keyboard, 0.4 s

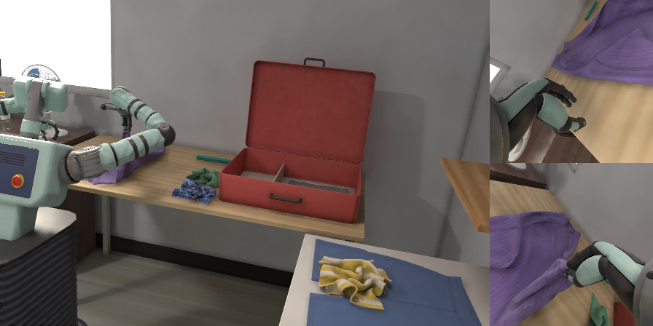R -494 535 1971, 0 100 0, 11 0 99, 0, tips 12 38 102, 17 45 105, 4 45 104. L -873 622 2058, 0 100 0, -63 0 -77, 33, tips 12 -17 104, 18 -62 105, 3 -62 105. Base. Camera 748, 2 31 95, 100 -8 0

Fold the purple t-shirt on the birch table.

R> a16 f5 w4 q1
